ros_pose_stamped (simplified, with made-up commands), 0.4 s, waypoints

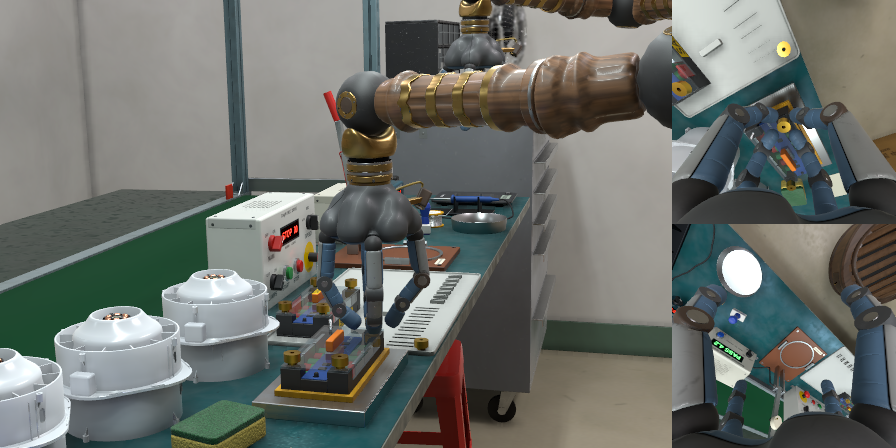R 621 -348 275, 0 0 -100, 0 100 0, 195, tips 0 -110 179, 109 0 179, 0 109 179, -109 0 179. L 610 490 78, 0 0 -100, -95 -33 0, 30, tips 0 25 179, 25 0 179, 0 -25 179, -25 0 179. Base. Camera 272 1627 426, 32 -93 -18, -95 -32 -3
right_pose: {position: {x: 0.6213, y: -0.3478, z: 0.2753}, orientation: {x: 0.000, y: -1.000, z: 0.000, w: 0.000}}
right_gripper: {position: 0.1954}
right_thumb: {thumb_x: 0.0000, thumb_y: -0.1096, thumb_z: 0.1789}
right_index: {index_x: 0.1094, index_y: 0.0000, index_z: 0.1790}
right_middle: {middle_x: 0.0000, middle_y: 0.1094, middle_z: 0.1790}
right_ring: {ring_x: -0.1094, ring_y: 0.0000, ring_z: 0.1790}
left_pose: {position: {x: 0.6100, y: 0.4903, z: 0.0776}, orientation: {x: 0.814, y: -0.580, z: 0.001, w: 0.002}}
left_gripper: {position: 0.0301}
left_thumb: {thumb_x: 0.0000, thumb_y: 0.0250, thumb_z: 0.1786}
left_index: {index_x: 0.0245, index_y: -0.0005, index_z: 0.1787}
left_middle: {middle_x: 0.0001, middle_y: -0.0247, middle_z: 0.1791}
left_ring: {ring_x: -0.0247, ring_y: 0.0000, ring_z: 0.1788}
base: {forward: 0.0000, left: 0.0000, turn_left: 0.000}

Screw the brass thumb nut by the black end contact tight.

right_pose: {position: {x: 0.6214, y: -0.3480, z: 0.2753}, orientation: {x: 0.000, y: -1.000, z: 0.000, w: 0.000}}
left_pose: {position: {x: 0.6098, y: 0.4904, z: 0.0775}, orientation: {x: 0.973, y: -0.232, z: 0.002, w: -0.001}}
left_gripper: {position: 0.0303}
left_thumb: {thumb_x: 0.0000, thumb_y: 0.0258, thumb_z: 0.1790}
left_index: {index_x: 0.0251, index_y: -0.0007, index_z: 0.1787}
left_middle: {middle_x: 0.0001, middle_y: -0.0246, middle_z: 0.1791}
left_ring: {ring_x: -0.0246, ring_y: 0.0000, ring_z: 0.1789}
base: {forward: 0.0000, left: -0.0002, turn_left: 0.000}
